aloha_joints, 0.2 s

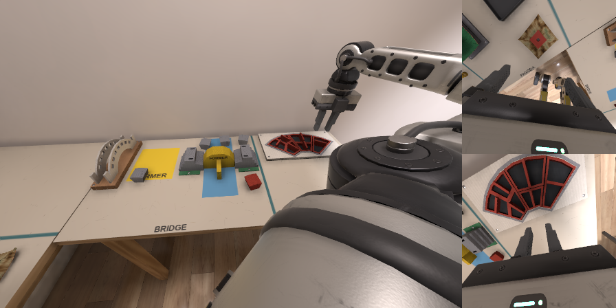R joints 72 121 -73 99 -81 90 30, 184 -609 139, 0 -1 -100, -78 -63 1, 27. L joints 120 45 -107 83 110 -98 36, 486 267 243, 0 0 -100, 0 -100 0, 110. Torso joints 304. Base. Head -46 42. Camera 97 -60 424, 51 -54 -67, -73 -69 0
[2.098, 0.790, -1.861, 1.453, 1.922, -1.708, 0.635, 1.00, 1.262, 2.110, -1.281, 1.726, -1.420, 1.567, 0.527, 0.24, 0.304, 0.000, 0.000, 0.000, -0.811, 0.732]

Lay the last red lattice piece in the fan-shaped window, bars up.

[2.099, 0.789, -1.861, 1.453, 1.923, -1.708, 0.635, 1.00, 1.264, 2.168, -1.244, 1.788, -1.391, 1.606, 0.540, 0.24, 0.304, 0.000, 0.000, 0.000, -0.810, 0.732]
